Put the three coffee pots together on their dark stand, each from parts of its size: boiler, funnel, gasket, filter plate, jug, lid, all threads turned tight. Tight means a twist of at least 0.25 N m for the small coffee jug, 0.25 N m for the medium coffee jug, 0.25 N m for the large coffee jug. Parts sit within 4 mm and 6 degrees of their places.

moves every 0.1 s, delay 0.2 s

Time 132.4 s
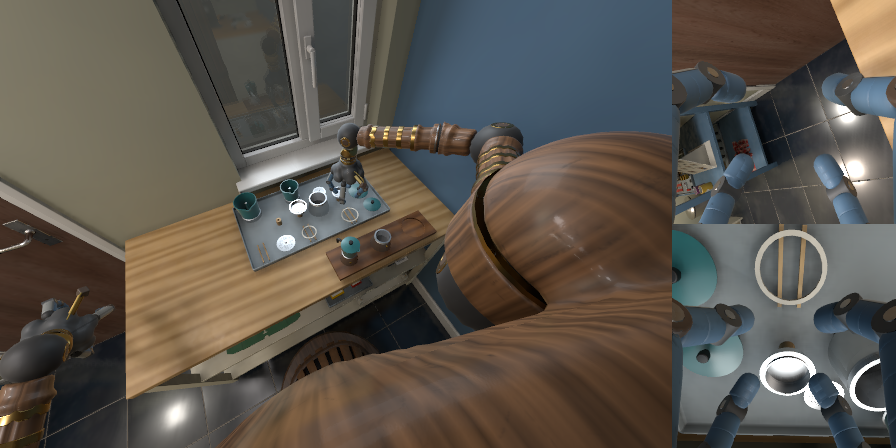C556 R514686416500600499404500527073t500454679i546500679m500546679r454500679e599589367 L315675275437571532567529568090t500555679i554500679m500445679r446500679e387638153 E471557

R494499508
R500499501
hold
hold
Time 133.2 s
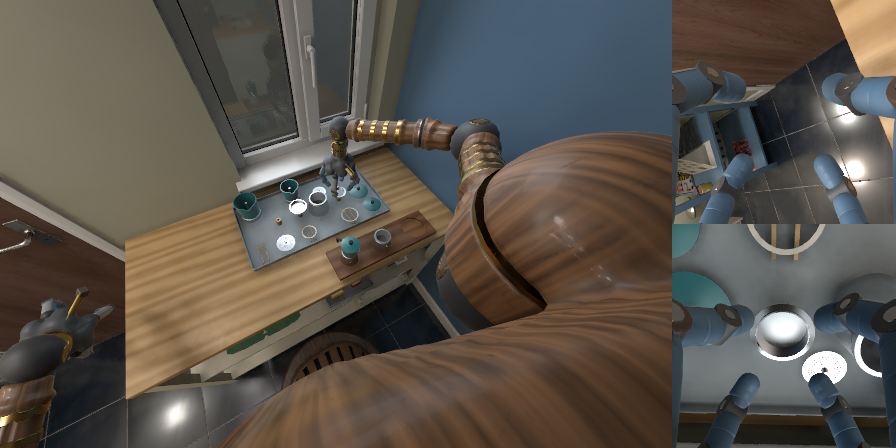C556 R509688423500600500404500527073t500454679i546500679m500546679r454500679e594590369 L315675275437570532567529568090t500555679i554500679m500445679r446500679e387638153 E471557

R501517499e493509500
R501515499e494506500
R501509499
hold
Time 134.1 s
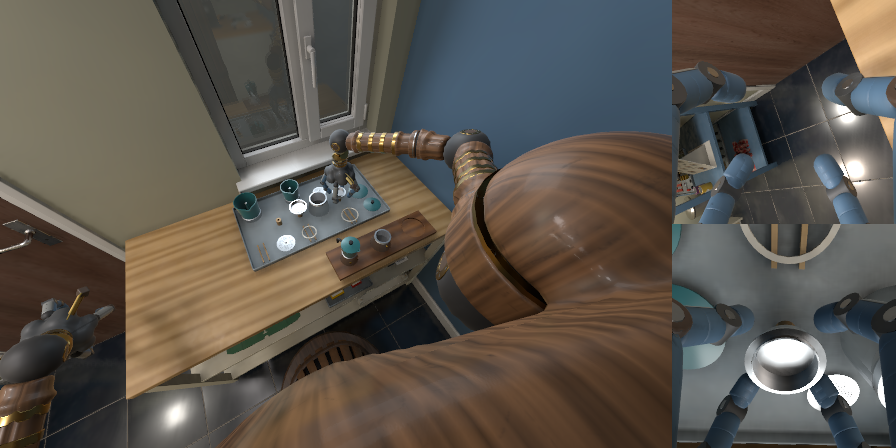C556 R509699423500600500404500527073t500454679i546500679m500546679r454500679e592596368 L315675275437571532567529568090t500555679i554500679m500445679r446500679e387638153 E471557

R501498500
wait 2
R500500499
Rt500502500i497500500m500497500r503500500
Rt500505500i495500500m500495500r506500500
Rm500495500
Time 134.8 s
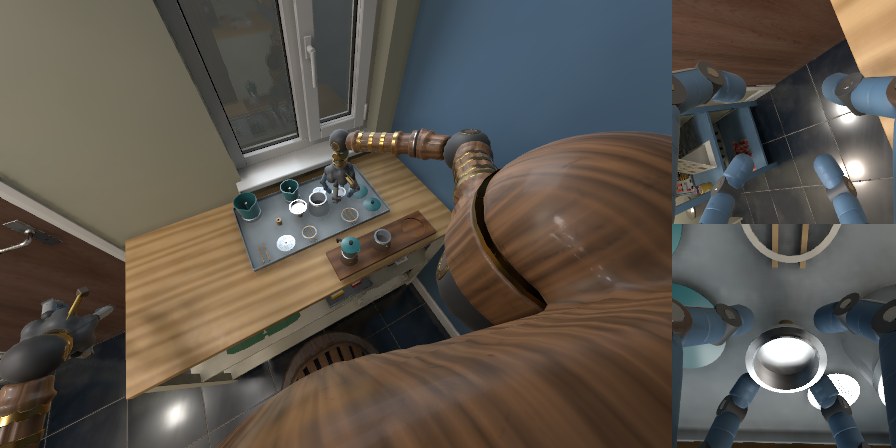C556 R509699423500600500404500527073t500454679i546500679m500546679r454500679e592596368 L315675275437570532567529568090t500555679i554500679m500445679r446500679e387638153 E471557

Rt500505500i495500500m500495500r506500500
Rt500505500i495500500m500495500r505500500
Rt500501500i499500500m500498500r502500500
Rt500501500i498500499m500498499r502500499
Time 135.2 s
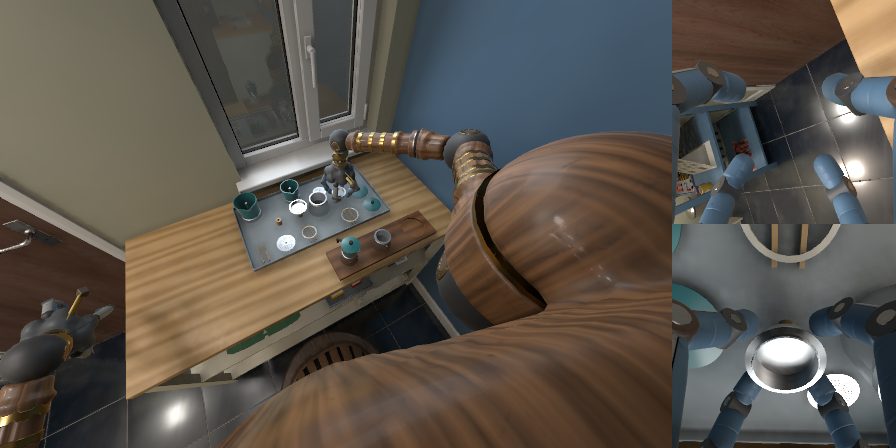C556 R509699423500600500404500527060t500460679i540500679m500540679r461500679e592596368 L315675275437571532567529568090t500555679i554500679m500445679r446500679e387638153 E471557

Rt500502500i498500500m500498500r501500500
Rt500501500i498500500m500498500r502500500
Rm500499500r502500500
Rt500501500i499500500m500498500
Rt500501500m500499500r499500500
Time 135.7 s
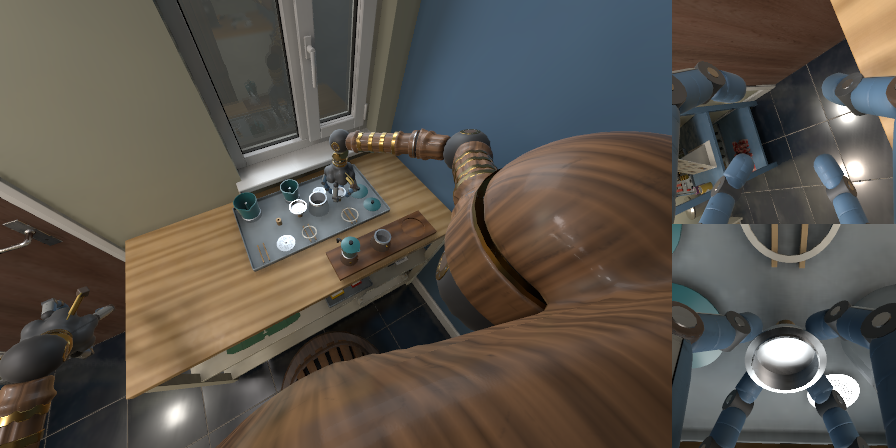C556 R509699423500600500404500527056t500462679i538500679m500538679r464500679e592596368 L315675275437571532567529568090t500555679i554500679m500445679r446500679e387638153 E471557

hold
hold
R501489499
R501477499
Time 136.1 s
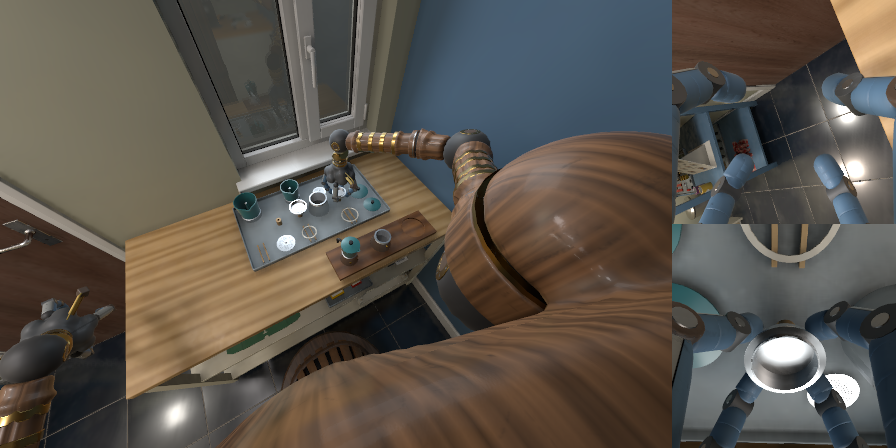C556 R509699423500600500404500527055t500463679i537500679m500537679r463500679e592596368 L315675275437571532567529568090t500555679i554500679m500445679r446500679e387638153 E471557

R502466497
R504461494e510479502
R509464487e515479499
R514471480e521484494
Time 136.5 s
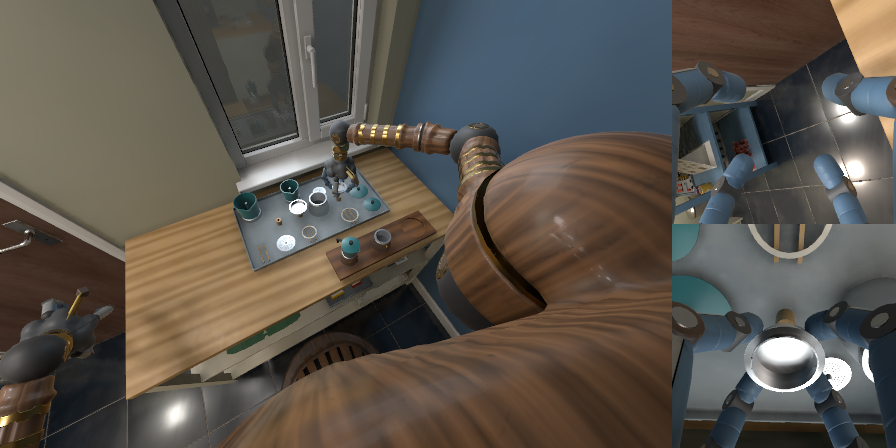C556 R510688422500600500404500527055t500463679i537500679m500537679r463500679e594592368 L315675275437570532567529568090t500555679i554500679m500445679r446500679e388638152 E471557

R521480471e527490489
R526487464e532494484
R529491460e535495480
R529493459e535495478
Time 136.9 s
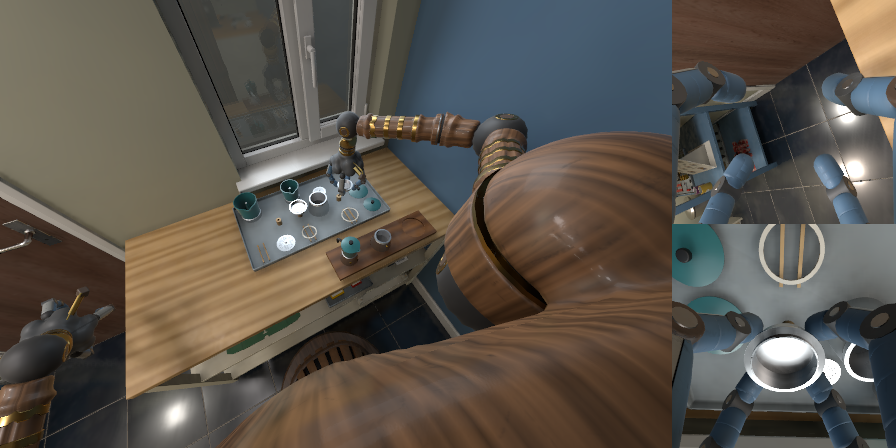C556 R517677412500600501404500527055t500463679i537500679m500537679r463500679e605584365 L315675275437571532567529568090t500555679i554500679m500445679r446500679e388638152 E471557

R529494459e533496477
R529494459e532494476
R529493459e532493474
R529493459e530493473
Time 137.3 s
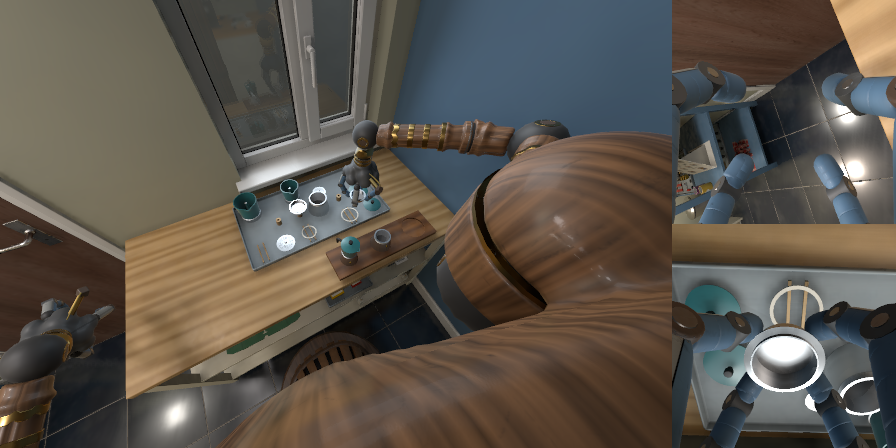C556 R529673395500600501404499527055t500463679i537500679m500537679r463500679e621582355 L315675275437570532567529568090t500555679i554500679m500445679r446500679e387638153 E471557

R529494458
R528495459
R527501462
R524508466
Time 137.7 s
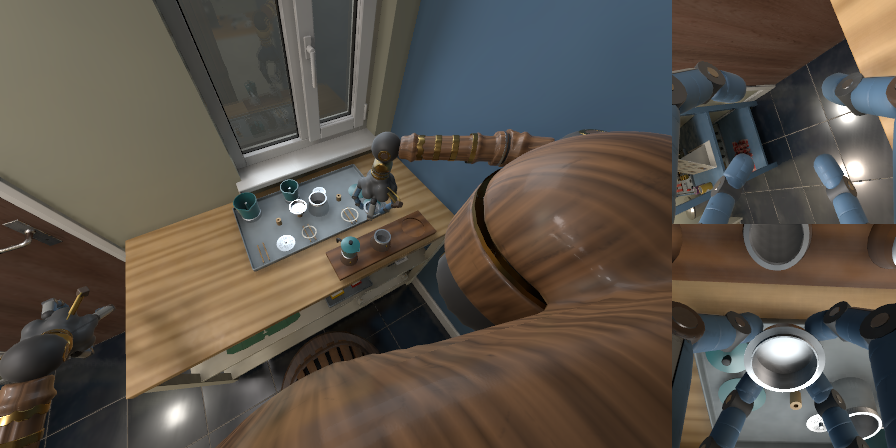C556 R542671377500600501404499527055t500463679i537500679m500537679r463500679e636579342 L315675276437570532567529568090t500555679i554500679m500445679r446500679e387638153 E471557

R517515475
R511521483e507507488
R507525489
R504526493
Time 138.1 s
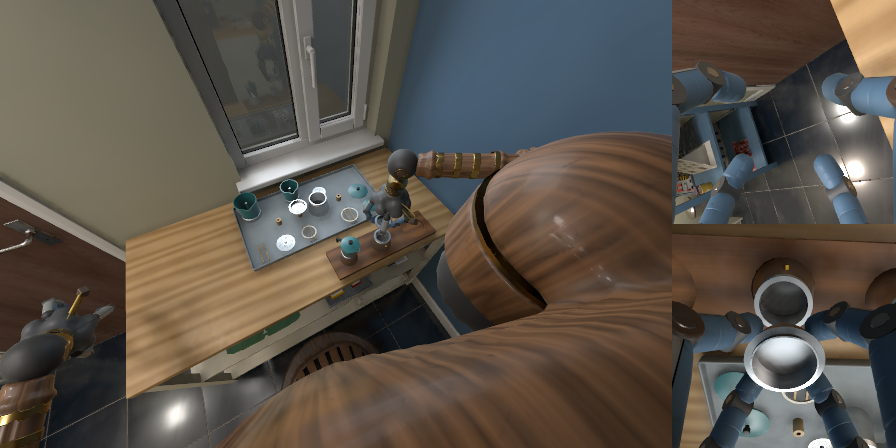C556 R551676365500600501404499527055t500463679i537500679m500537679r463500679e645580329 L315675276437570532567529568090t500555679i554500679m500445679r446500679e387638154 E471557

R502523496
R501518498
R500509499
R501502499
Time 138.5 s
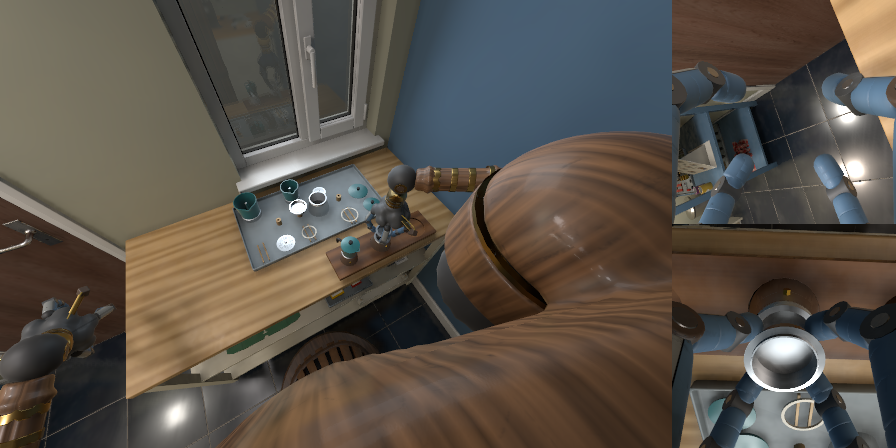C556 R552687362500600500404500527055t500463679i537500679m500537679r463500679e646585326 L315675276437571532567529568090t500555679i554500679m500445679r446500679e387638153 E471557

hold
hold
R500502499
R500504498
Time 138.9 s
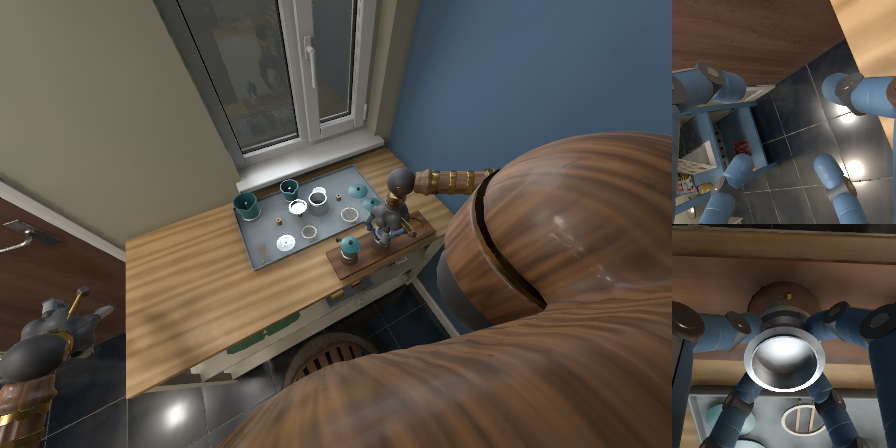C556 R552688362500600500404500527055t500463679i537500679m500537679r463500679e645587326 L315675276437570532567529568090t500555679i554500679m500445679r446500679e387638153 E471557

R500505498
R500505499
hold
hold
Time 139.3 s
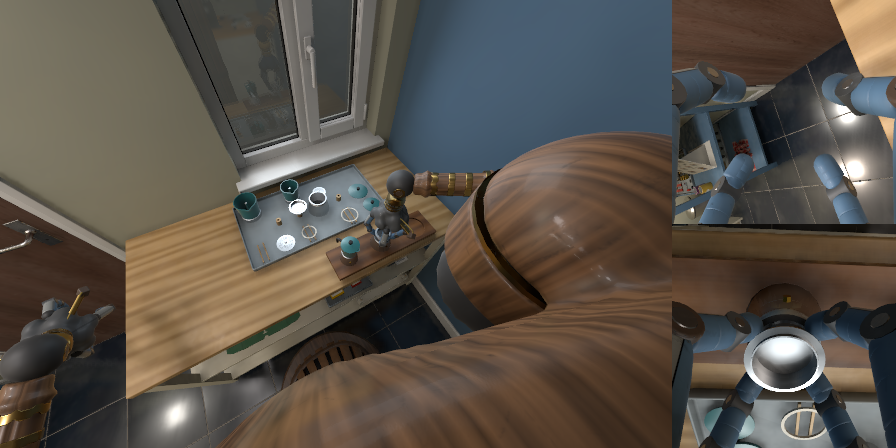C556 R552690362500600500404500527055t500463679i537500679m500537679r463500679e645588326 L315675276437570532567529568090t500555679i554500679m500445679r446500679e387638153 E471557

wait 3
R501501499t500494500i506500500m500507500r494500500
R501503499t500487500i511500500m500513500r489500500
R500504499i512500501m500515500r489500500
R500503499t500494500i507500500m500507500r493500500
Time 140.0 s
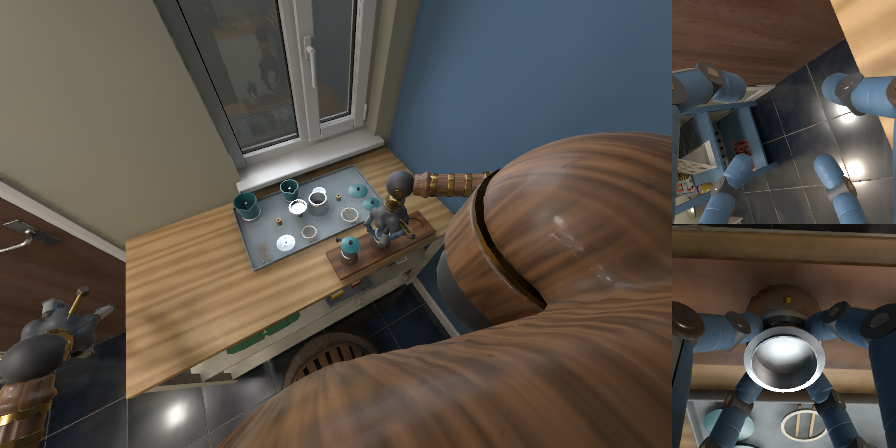C556 R552691362500600500404500527057t500462679i538500679m500538679r462500679e645589326 L315675276437570532567529568090t500555679i554500679m500445679r446500679e387638153 E471557

R500502499t500500499i502500500m500501500r498500500
R500502499t500502500m500498500
hold
Rm500499500
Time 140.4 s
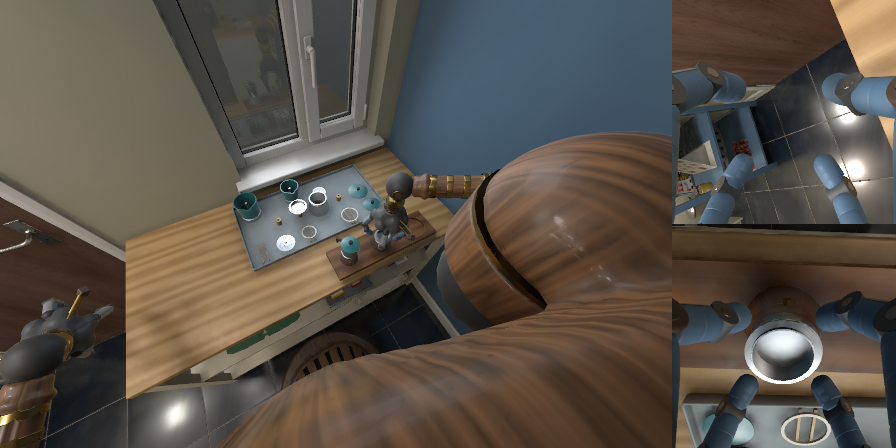C556 R552693362500600500404500527079t500451679i548500679m500550679r452500679e645590326 L315675276437570532567529568090t500555679i554500679m500445679r446500679e387638153 E471557

hold
hold
R500488499m500499500r501500500
R499476499
R495466500
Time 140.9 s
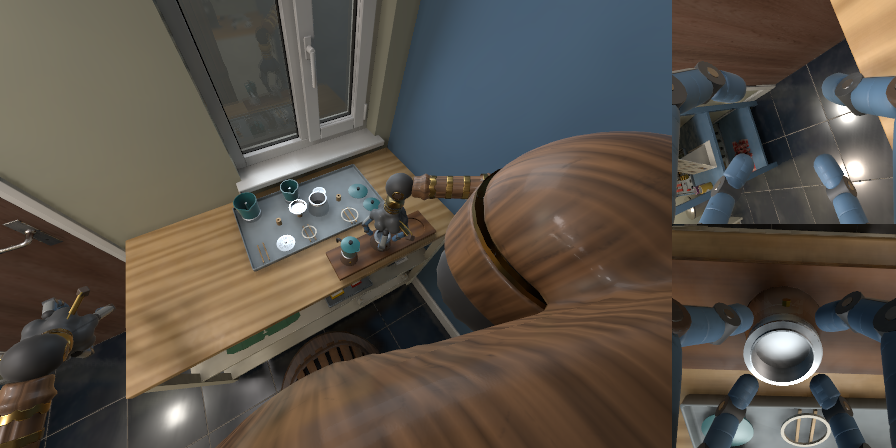C556 R552692362500600500404500527076t500453679i548500679m500548679r452500679e645590326 L315675276437570532567529568090t500555679i554500679m500445679r446500679e387638153 E471557

R489460502
R479464503
R469473504e481492530
R460484507e471501538
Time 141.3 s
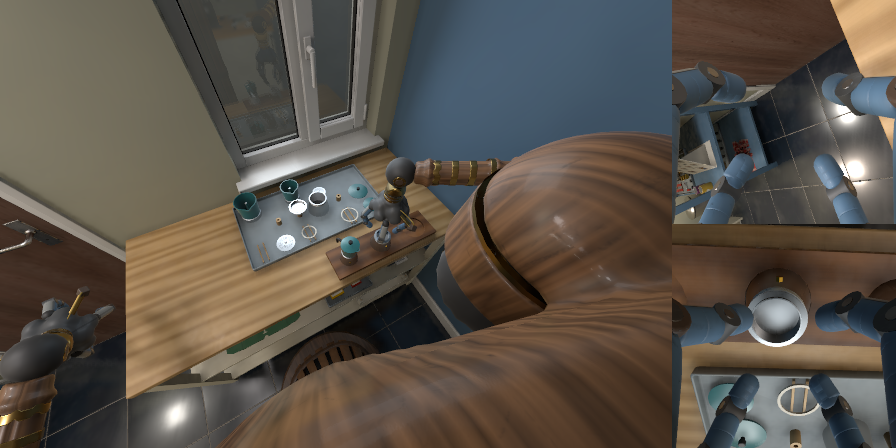C556 R549677363500600501404500527075t500453679i548500679m500547679r453500679e645583328 L315675276437570532567529568090t500555679i554500679m500445679r446500679e387638154 E471557

R453493508e463508542
R449499509e458511542
R449502508
R450503507
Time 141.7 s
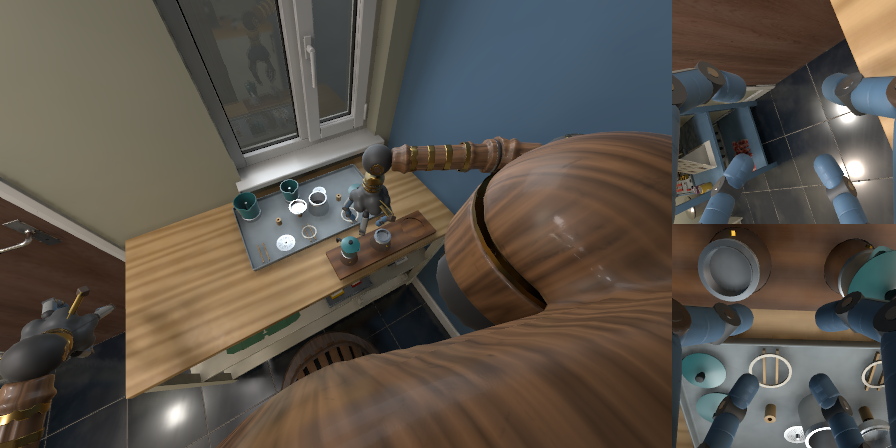C556 R530671366500600500404500527075t500453679i548500679m500547679r453500679e633582344 L315675276437571532567529568090t500555679i554500679m500445679r446500679e387638153 E471557

R450503508
R450503508
R450504508e452507526
R450507508
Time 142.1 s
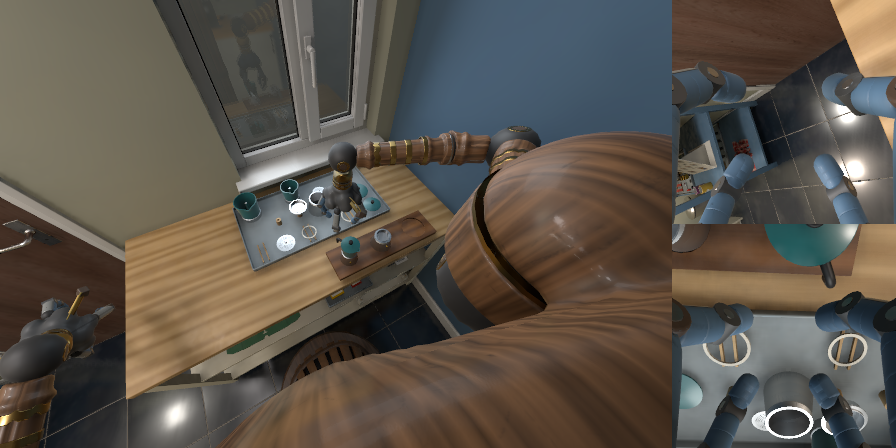C556 R507673370501600500404501527075t500453679i548500679m500547679r453500679e613588359 L315675276437570532567529568090t500555679i554500679m500445679r446500679e387638153 E471557

R452511508
R459520507
R466529506
R477537504e474520501
